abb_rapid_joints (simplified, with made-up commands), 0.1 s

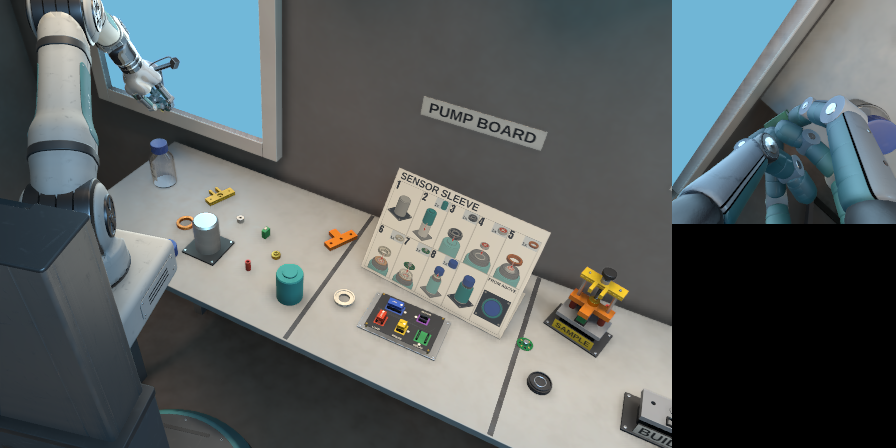R joints -23 50 73 -28 45 -107, 753 206 947, 35 -22 -91, -77 48 -41, 16, tips 0 28 98, 19 -5 143, 6 -8 131, -5 -9 130, -19 -5 144. Torso joints 703. Base. Camera -483 -492 1754, 74 11 -67, 21 -98 6
MoveAbsJ [-23.1,50.0,73.3,-28.0,45.5,-107.1], v10, fine, tool0;
g_MoveTo 16.5;
Set_thumb [0.0,27.9,98.3];
Set_index [18.8,-5.0,143.5];
Set_middle [5.7,-8.4,130.8];
Set_ring [-5.0,-9.3,129.7];
Set_little [-18.6,-4.9,143.6];
Set_torso [702.6];
Set_base [0.0,0.0,0.0];

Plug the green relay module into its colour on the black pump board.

MoveAbsJ [-21.5,43.1,82.6,-29.4,44.4,-104.2], v400, fine, tool0;
g_MoveTo 16.3;
Set_thumb [0.0,28.0,98.2];
Set_index [11.5,-4.1,140.1];
Set_middle [-2.6,-9.8,125.7];
Set_ring [3.2,-10.4,124.9];
Set_little [-11.4,-3.7,140.1];
Set_base [-0.2,-0.2,0.0];
